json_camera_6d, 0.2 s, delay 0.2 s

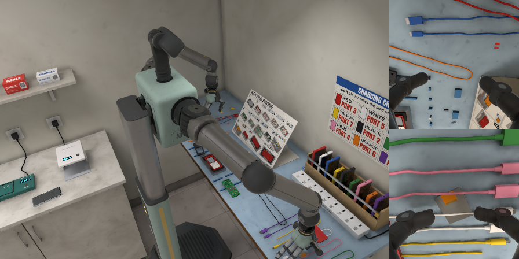R 438 505 1277, 8 80 59, -89 33 -32, 45, tips 0 -32 129, 23 102 129, 0 31 130, -23 102 129. L 124 -111 1957, 10 80 59, 90 -33 29, 64, tips 0 41 140, 23 -101 130, 0 -40 141, -23 -103 129. Base. Camera 2066, -10 -80 -59
{"right": {"position": [0.438, 0.505, 1.277], "rotation": [0.451, 0.499, -0.740, -0.889, 0.327, -0.321], "gripper": 0.045, "thumb": [0.000, -0.032, 0.129], "index": [0.023, 0.102, 0.129], "middle": [0.000, 0.031, 0.130], "ring": [-0.023, 0.102, 0.129]}, "left": {"position": [0.124, -0.111, 1.957], "rotation": [-0.425, -0.504, 0.751, 0.899, -0.329, 0.288], "gripper": 0.064, "thumb": [0.000, 0.041, 0.140], "index": [0.023, -0.101, 0.130], "middle": [0.000, -0.040, 0.141], "ring": [-0.023, -0.103, 0.129]}, "base": [0.000, 0.000, 0.000]}

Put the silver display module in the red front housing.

{"right": {"position": [0.439, 0.514, 1.283], "rotation": [0.450, 0.499, -0.740, -0.889, 0.328, -0.319], "gripper": 0.045, "thumb": [0.000, -0.032, 0.129], "index": [0.023, 0.102, 0.129], "middle": [0.000, 0.031, 0.130], "ring": [-0.023, 0.102, 0.129]}, "left": {"position": [0.124, -0.111, 1.957], "rotation": [-0.425, -0.504, 0.752, 0.899, -0.329, 0.288], "gripper": 0.063, "thumb": [0.000, 0.041, 0.140], "index": [0.023, -0.102, 0.130], "middle": [0.000, -0.041, 0.141], "ring": [-0.023, -0.103, 0.129]}, "base": [0.000, 0.000, 0.000]}
